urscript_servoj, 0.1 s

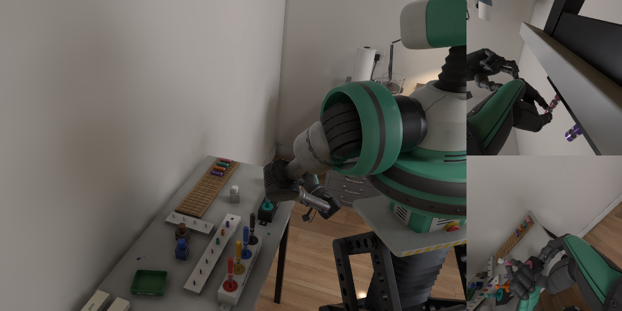R joints 59 27 -87 64 140 -34 8, 499 54 105, -45 84 -30, 86 32 -40, 26, tips 15 26 124, 24 67 125, 6 67 125, -10 40 66, -21 39 59. L joints 39 19 -100 68 -64 -103 16, 464 161 107, 46 74 49, -86 50 4, 0, tips 15 -37 124, 16 -58 126, 7 -44 68, -10 -42 60, -22 -41 54. Torso joints 324. Base. Camera -552 608 840, 82 -20 -54, -24 -97 0
servoj([1.0301, 0.4666, -1.5151, 1.1223, 2.4483, -0.5948, 0.1458]) # right
rq_move(186) # right
set_thumb([0.015, 0.026, 0.124]) # right
set_index([0.024, 0.067, 0.125]) # right
set_middle([0.006, 0.067, 0.125]) # right
set_ring([-0.010, 0.040, 0.066]) # right
set_little([-0.021, 0.039, 0.059]) # right
servoj([0.6757, 0.3267, -1.7517, 1.1899, -1.1245, -1.8039, 0.2730]) # left
rq_move(255) # left
set_thumb([0.015, -0.037, 0.124]) # left
set_index([0.016, -0.058, 0.126]) # left
set_middle([0.007, -0.044, 0.068]) # left
set_ring([-0.010, -0.042, 0.060]) # left
set_little([-0.022, -0.041, 0.054]) # left
set_torso([0.324])
set_base([0.000, 0.000, 0.0000])

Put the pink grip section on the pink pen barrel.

servoj([1.0306, 0.4674, -1.5156, 1.1237, 2.4479, -0.5939, 0.1466]) # right
rq_move(185) # right
set_thumb([0.015, 0.025, 0.124]) # right
set_little([-0.022, 0.039, 0.059]) # right
servoj([0.6658, 0.3113, -1.7525, 1.1533, -1.1250, -1.7990, 0.2877]) # left
set_thumb([0.017, -0.043, 0.122]) # left
set_index([0.017, -0.052, 0.124]) # left
set_little([-0.021, -0.041, 0.054]) # left
set_base([0.000, 0.000, -0.0001])
